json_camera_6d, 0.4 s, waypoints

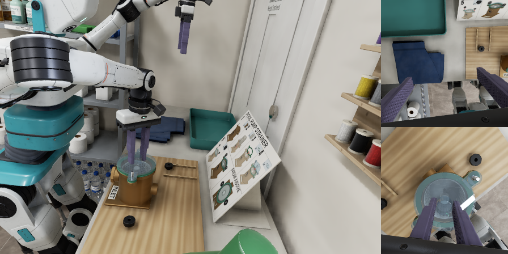R -172 100 803, -14 91 40, -75 17 -64, 32. L -36 -336 1063, -14 91 40, 12 42 -90, 128. Base. Camera 602, 14 -90 -40
{"right": {"position": [-0.172, 0.100, 0.803], "rotation": [0.647, 0.387, -0.657, -0.750, 0.170, -0.639], "gripper": 0.032}, "left": {"position": [-0.036, -0.336, 1.063], "rotation": [0.984, 0.077, 0.163, 0.116, 0.417, -0.901], "gripper": 0.128}, "base": [0.000, 0.000, 0.000]}

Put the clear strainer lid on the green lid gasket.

{"right": {"position": [-0.173, 0.104, 0.805], "rotation": [0.648, 0.386, -0.657, -0.750, 0.173, -0.638], "gripper": 0.050}, "left": {"position": [-0.036, -0.336, 1.063], "rotation": [0.984, 0.077, 0.163, 0.116, 0.417, -0.901], "gripper": 0.128}, "base": [0.000, 0.000, 0.000]}
